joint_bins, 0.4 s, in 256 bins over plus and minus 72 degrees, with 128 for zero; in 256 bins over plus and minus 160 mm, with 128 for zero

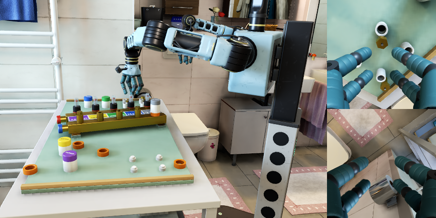R joints 96 63 -80 100 -85 104 127, 473 -310 188, 0 0 -100, -1 100 0, 34, tips 18 -25 131, 19 25 131, -19 25 131, -19 -24 131. L joints 103 19 -113 69 -72 77 29, 567 108 82, 0 0 -100, 96 -27 0, 25, tips 19 21 131, 19 -21 131, -19 -20 131, -19 21 131. Torso joints 663. Base. Camera -156 1220 432, 42 -85 -31, -89 -46 4

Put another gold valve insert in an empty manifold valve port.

128 128 128 128 128 128 128 76 128 128 128 128 128 128 128 128 128 128 128 128 127 126 125 124 129 126 145 62 128 129 128 128 127 128 128 128 128 128 128 128 128 128 128 128
